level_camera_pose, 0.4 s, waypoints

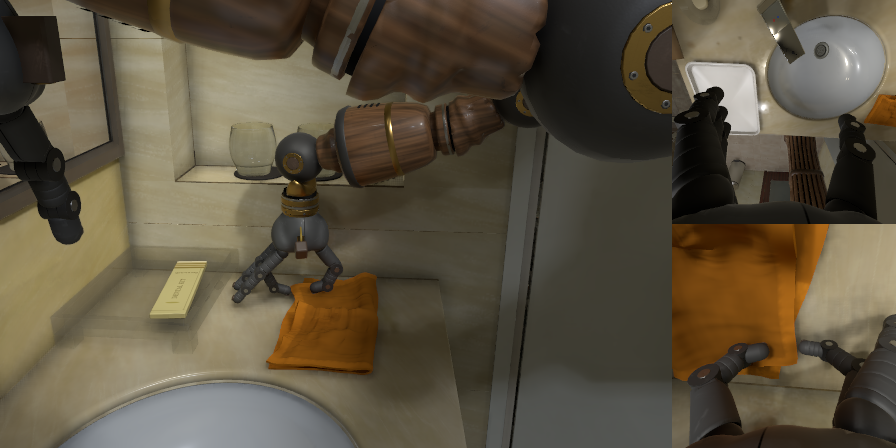R -60 440 896, -2 100 3, -99 -2 -15, 31, tips 0 -25 129, 23 103 129, 0 23 131, -23 103 129. L -189 132 304, 0 100 0, 9 0 100, 126, tips 0 76 145, 23 -74 147, 0 -74 147, -23 -74 147. Camera 445, 0 33 94, 100 0 0
R485610474498600503401498485031t500500500i500500500m500500500r500500500 L453533326500600500509500600126t500500500i500500500m500500500r500500500

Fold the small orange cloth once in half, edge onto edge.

R485610474498600503401498485020t500505500m500495500
